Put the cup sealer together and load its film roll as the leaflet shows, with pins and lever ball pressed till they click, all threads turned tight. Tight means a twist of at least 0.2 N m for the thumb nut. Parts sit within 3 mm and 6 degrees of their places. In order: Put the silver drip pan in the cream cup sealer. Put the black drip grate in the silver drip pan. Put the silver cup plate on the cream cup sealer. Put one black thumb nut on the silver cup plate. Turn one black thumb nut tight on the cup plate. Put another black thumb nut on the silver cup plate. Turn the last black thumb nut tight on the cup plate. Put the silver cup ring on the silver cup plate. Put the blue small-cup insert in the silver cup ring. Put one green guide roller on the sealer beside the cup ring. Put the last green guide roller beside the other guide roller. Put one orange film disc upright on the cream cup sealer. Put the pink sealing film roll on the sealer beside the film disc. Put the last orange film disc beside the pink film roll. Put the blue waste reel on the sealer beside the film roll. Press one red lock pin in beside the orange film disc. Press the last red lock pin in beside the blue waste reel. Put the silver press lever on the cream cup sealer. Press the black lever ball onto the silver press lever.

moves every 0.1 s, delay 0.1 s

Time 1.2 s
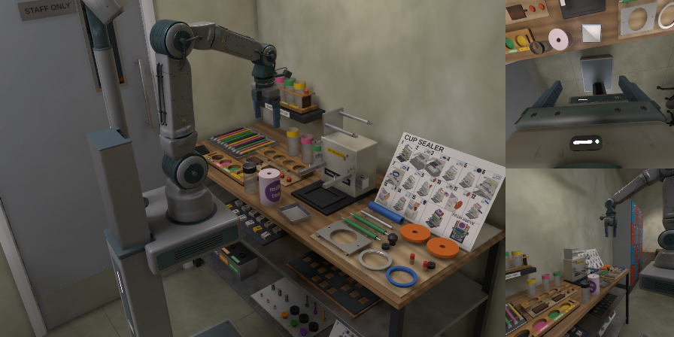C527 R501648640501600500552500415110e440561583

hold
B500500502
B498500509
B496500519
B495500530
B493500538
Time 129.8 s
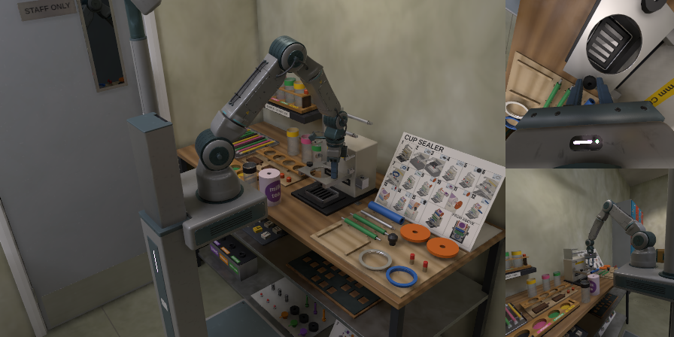C527 R563717662499600499532501595026e520589631

R500500500499556500500
R500500500499557499500e489499521
R500500500499557499500
R500499500499556500500
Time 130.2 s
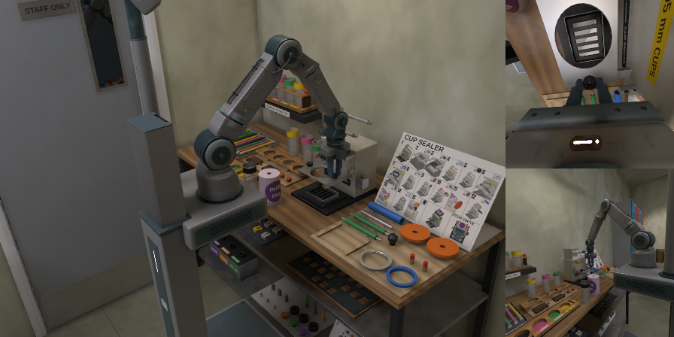C527 R563717662499600500590501544026e517588638

R500499500499556500500
R500499500499556500500
R500499500499556499500e489502521
R500499500499557499500
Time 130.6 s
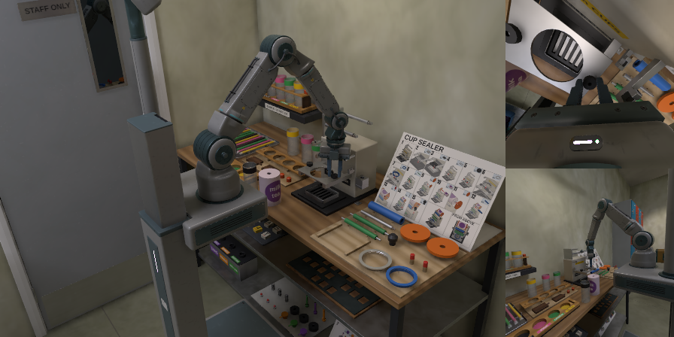C527 R563717662498600500594502465026e513589645

R500499500499557499500
R500499500500556499500
R500499500500556499500
R500499500499551500500
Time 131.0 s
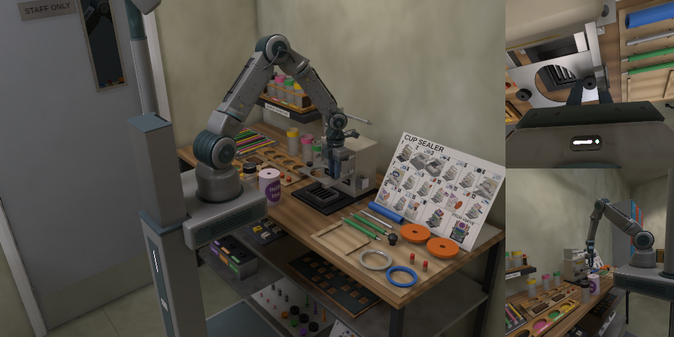C527 R563717662499600500538501408026e509590653

R500499500499537500500e491506516
R500499500500525500500
R500499500500519499500
R501499500500518499500
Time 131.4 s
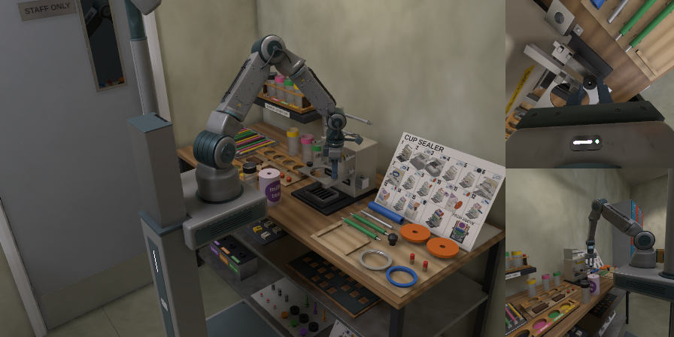C527 R563717662499600501482500402026e506593659

R501498500500518500500
R501498500500524500500
R501498500499538500500
R501498500499551499500
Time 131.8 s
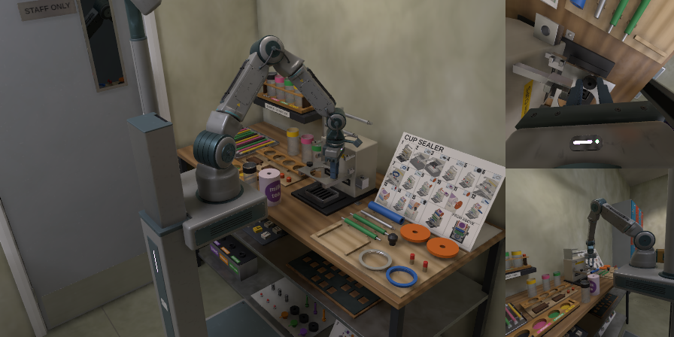C527 R563717662499600501454500411026e504594662

R501498500499556499500
R501498500500553499500e489511520
R501498500500543499500
R501498500500531499500
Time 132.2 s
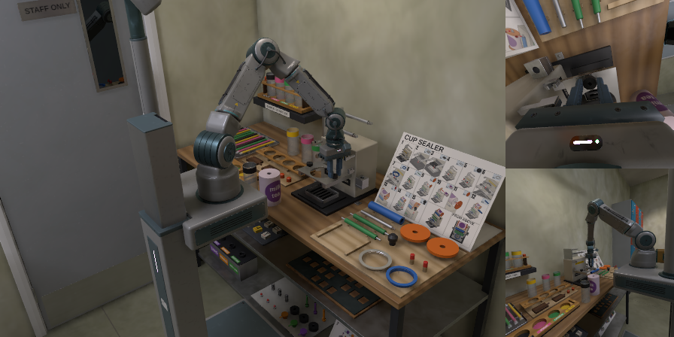C527 R563717662499600500406499466026e500598670

R501498500500516499500
hold
hold
R500500500500500500500
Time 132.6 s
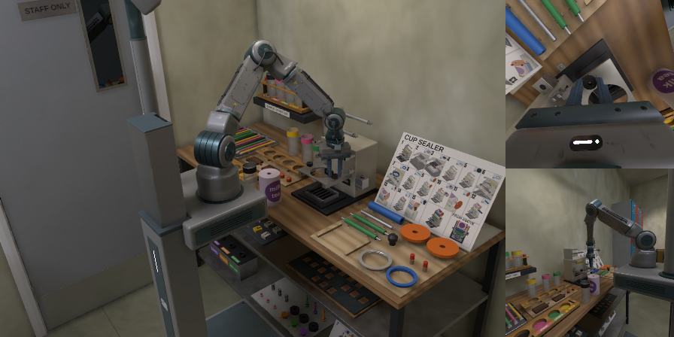C527 R563717662500600500400500494026e499600673

hold
hold
hold
R500500500500499500510
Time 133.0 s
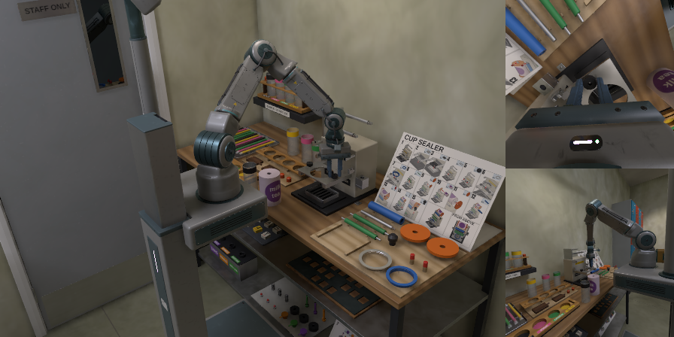C527 R563717662500600500400500494026e499600673

R500500500500500500506
R500500500500500500500
R500500500500491500500
R500499500500479500500
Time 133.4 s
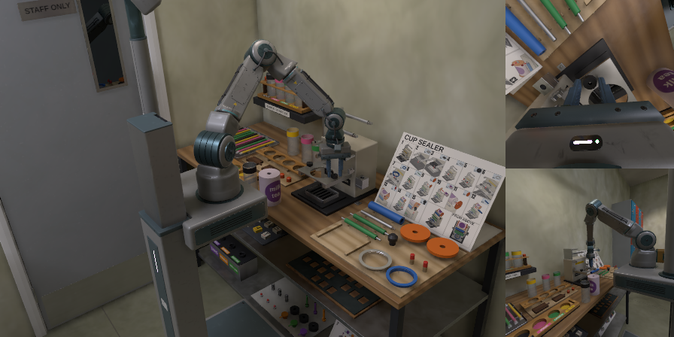C527 R563717662500600500400500493032e499600673

R501498499500465500500
R500499500500453500500
R500500500500446500500
R500500500500444501500
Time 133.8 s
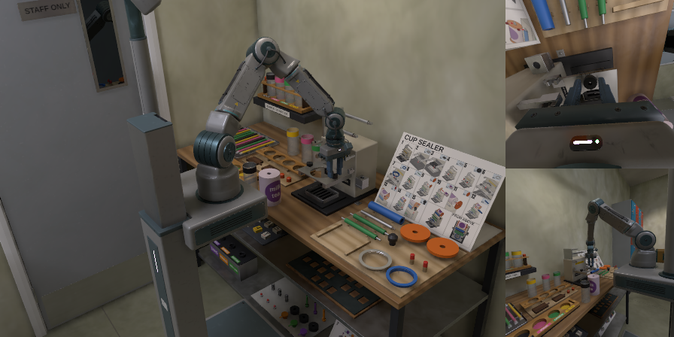C527 R563717662500600500419500442032e501596668

R500500499500443501500e510492482
R500500500501443501500
R499500500501443500500
R500499500500444500500
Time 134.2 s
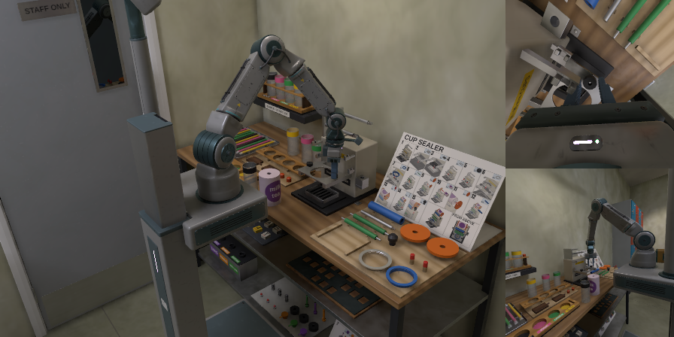C527 R563717662499600501487500401032e505593660

R500500500500444500500
R500500500500444501500
R500500499500443501500e510496483
R500500500501443501500
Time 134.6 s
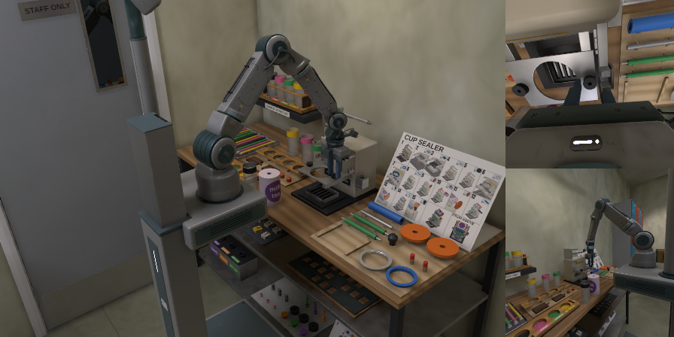C527 R563717662499600500564500423032e510590651

R500500500501444500500
R500500500501444500500
R499500500500444500500
R500500500500444501500
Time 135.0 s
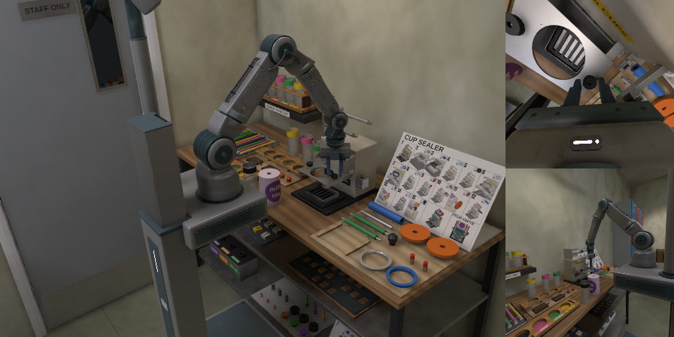C527 R563717662499600500600501494032e514588644

R500500500500443501500e508500484
R500500499501443501500
R499501500501444500500
R500500500501444500500
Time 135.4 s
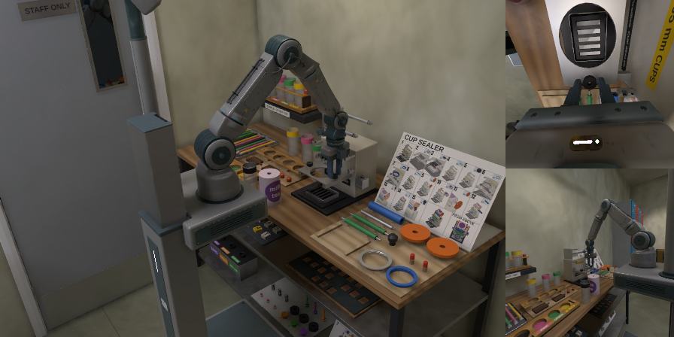C527 R563716662499600500573501569032e518588636

R500500500501450500500
R500500500500460500500
R500500500500475500500
R500500500500489500500
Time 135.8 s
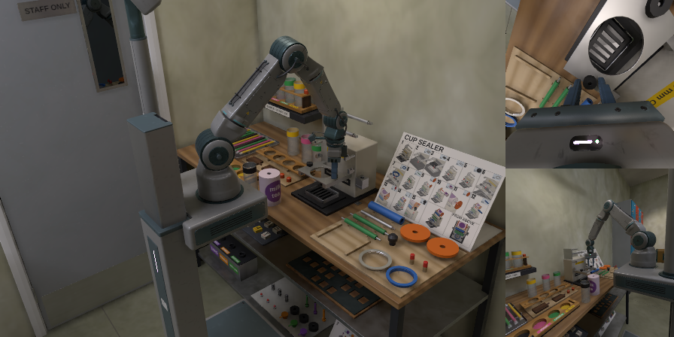C527 R563717662500600499515501599032e521589629

hold
R500500500500500500491
hold
hold
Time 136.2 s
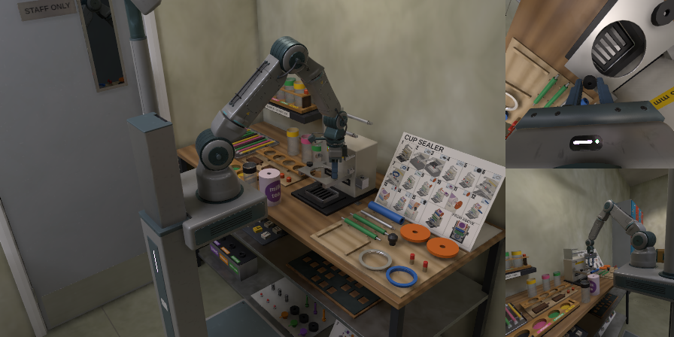C527 R563717662500600499510501600026e522589628

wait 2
R500500500500508500496
R500500500500520500500
R500500500500535500500e493498514
R500500500500548500500
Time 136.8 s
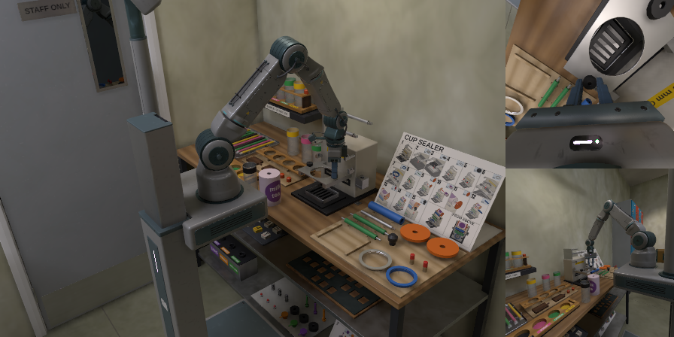C527 R563717662500600499523501597026e521589629

R500500500499554500500
R500500500499556500500
R500500500499556500500
R500499500499556499500
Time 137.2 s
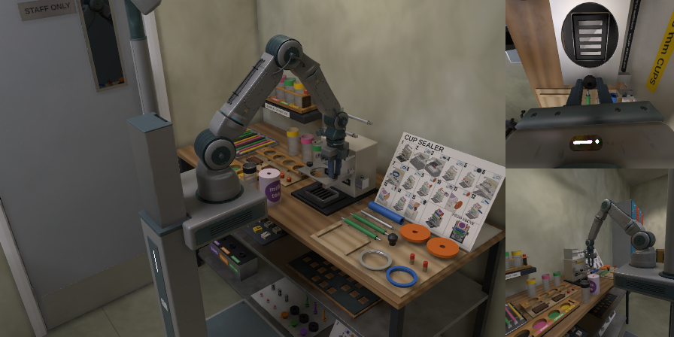C527 R563717662499600500582501557026e518588637

R500499500499547500500
R500499500500533500500
R500499500500522500500
R500499500500519500500
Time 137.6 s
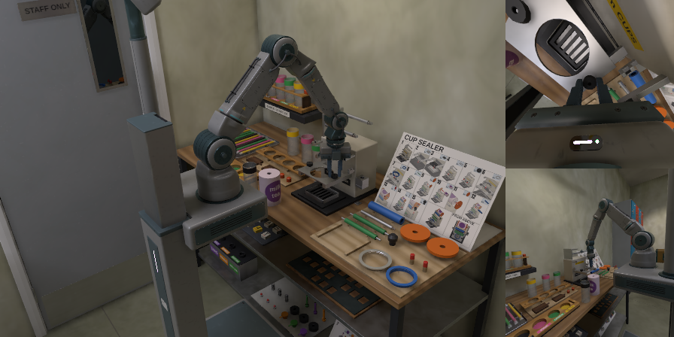C527 R563717662499600500600501494026e515588642

R500499500500519500500
R500499500499519500500e494501510
R500499500499528499500
R500499500499542499500
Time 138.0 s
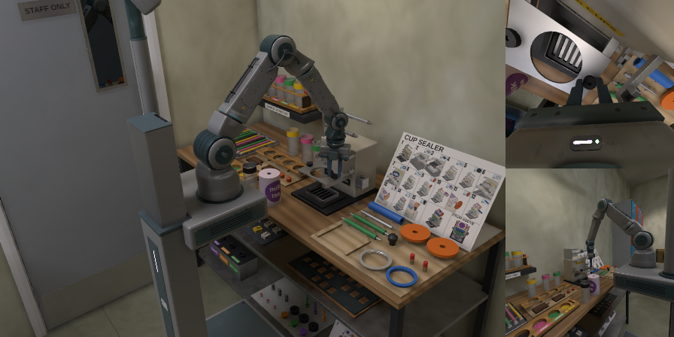C527 R563717662499600500594501467025e513589645

R500499500500552499500
R500499500500556500500
R500499500500557499500
R501499500499556499500e488506523
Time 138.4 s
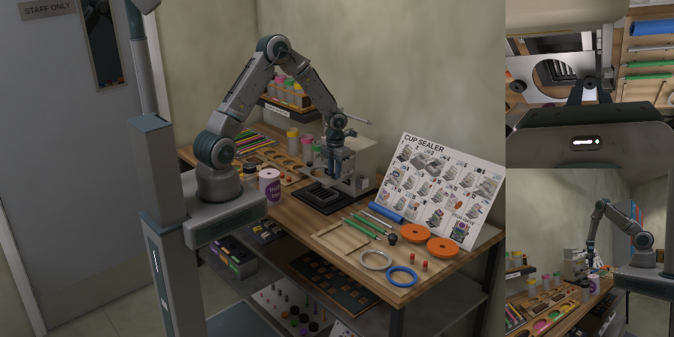C527 R563717662499600500551501414025e510590652

R501499500499556500500
R501499500499557500500
R501498500499557499500
R501498500499556499500
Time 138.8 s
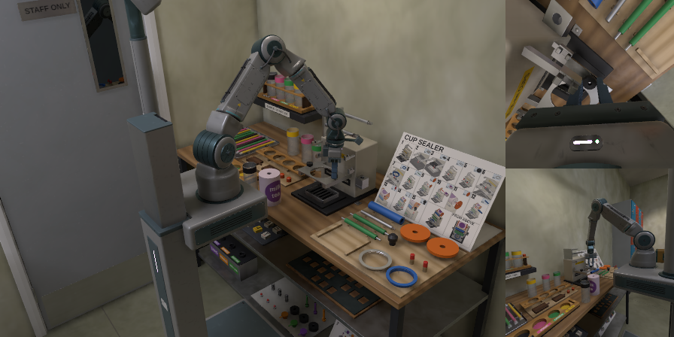C527 R563717662499600501472500404025e505593660

R501498500499556499500
R501498500500556499500e488512522
R501498500500550499500
R501498500499540499500
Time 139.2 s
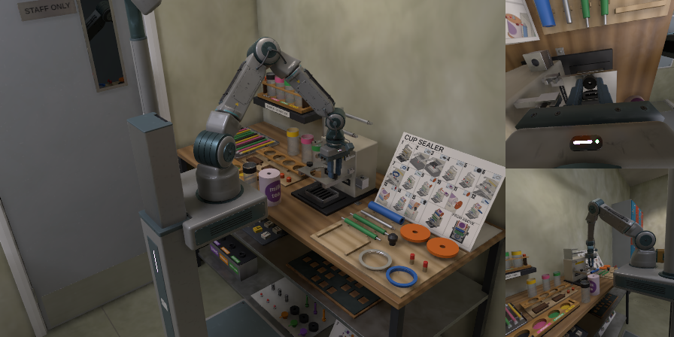C527 R563717662499600501411500454026e501597669

R501498500499526499500
hold
hold
R500500500500500500500
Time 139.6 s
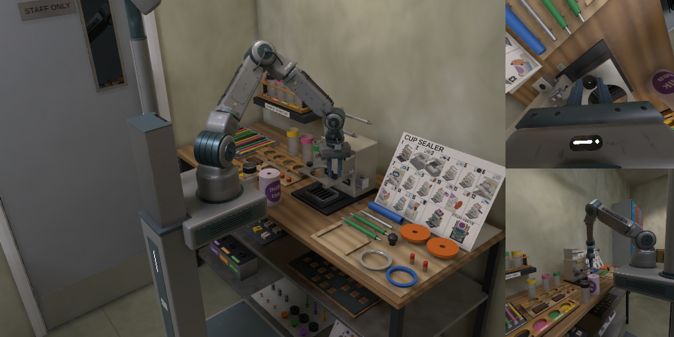C527 R563717662500600500400500493025e499600673

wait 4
R500500500500500500500
hold
hold
hold
R500500500500500500510
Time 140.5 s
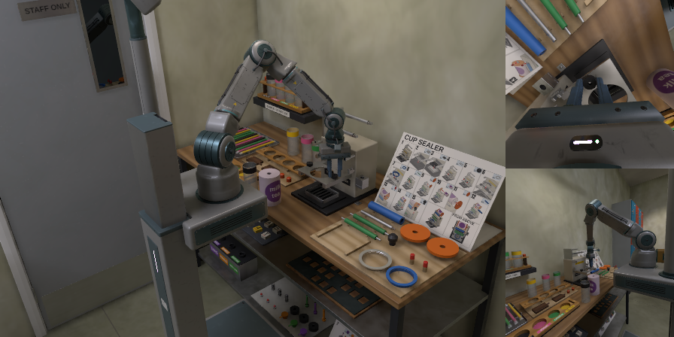C527 R563717662500600500400500494025e498600673

R500500500500500500507
hold
hold
R500500500500496500500
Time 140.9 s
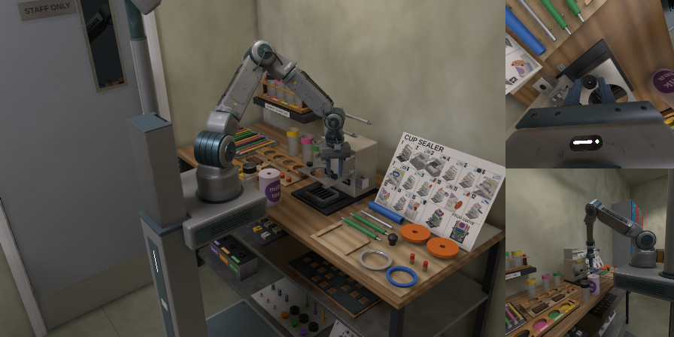C527 R563717662500600500400500494032e498600673

R500499500501484500500
R501498500501471500500
R501498499500457500500
R500499500500448501500
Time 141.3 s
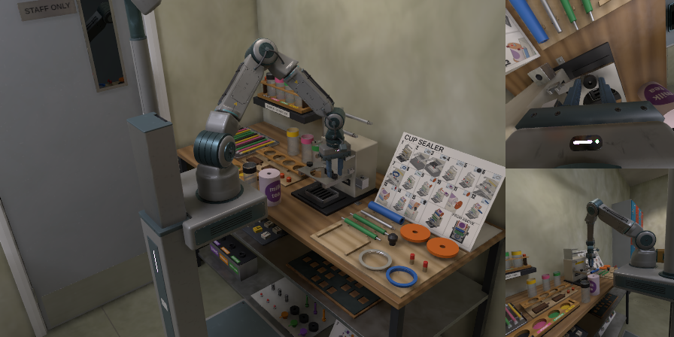C527 R563717662500600500406500465032e500598671

R500500500500444501500
R500500499500443501500e509491483
R500500500500443500500
R500500500501444500500
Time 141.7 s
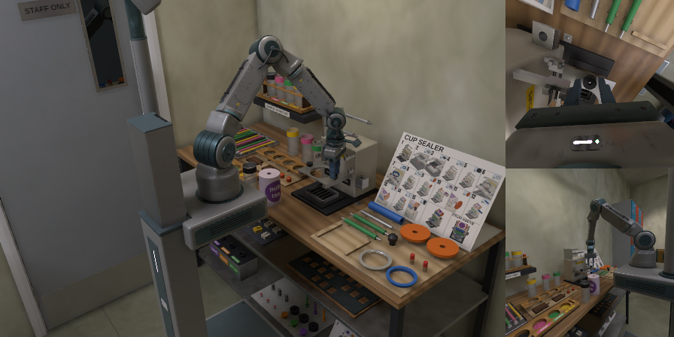C527 R563717662499600500460500408032e504594663

R500500500501444501500
R500500499500444501500
R499500500500443500500
R500500500500443500500
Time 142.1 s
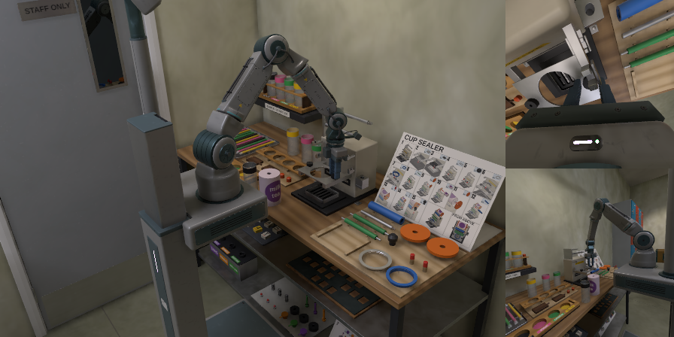C527 R563717662499600500539500408032e508591655

R500500500500444501500e509497484
R500500500501444501500
R500500500501444501500
R500500499501444500500
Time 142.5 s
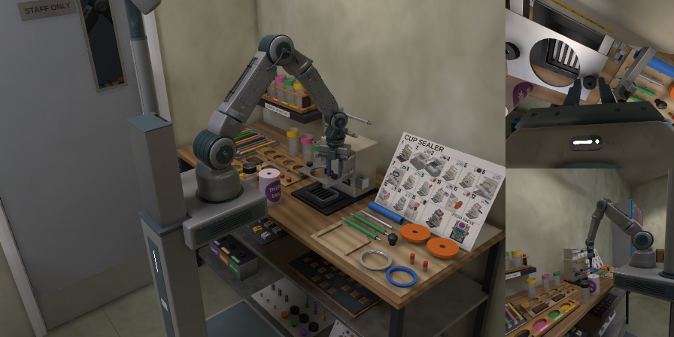C527 R563717662499600500594501466032e512589647

R500500500500444500500
R499500500500443500500e507499485
R500500500501443501500
R500501500501444501500
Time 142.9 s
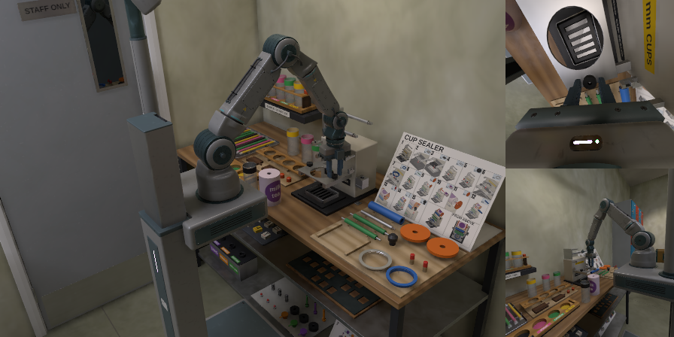C527 R563717662500600499589501546032e516588639

R500500500501444500500
R499500500500447500500
R500500500500456500500
R500501500500468500500
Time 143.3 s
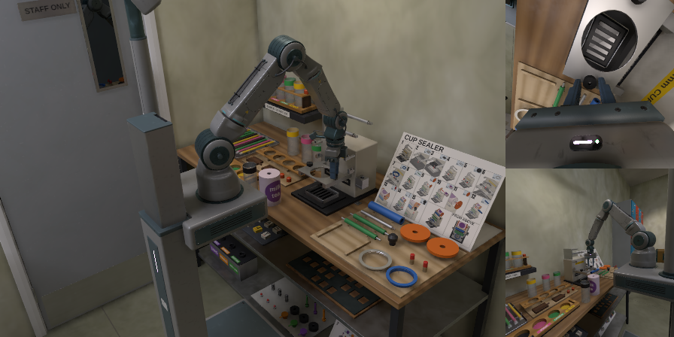C527 R563716662500600499531501595032e520588632

R500500500501483500500
hold
hold
R500500500500501500490
